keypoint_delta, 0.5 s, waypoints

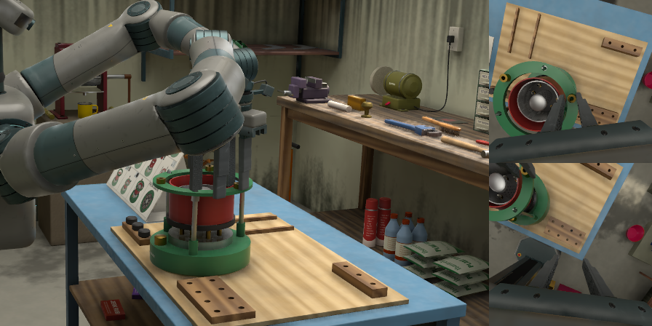R -56 379 1448, 0 100 0, 66 0 -75, 60. L 0 427 1692, 3 100 9, 75 3 -66, 29. Base. Camera 646, 1 22 98, 100 -4 0

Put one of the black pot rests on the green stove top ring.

R500500500 L498475501496500502503500497 B500500500
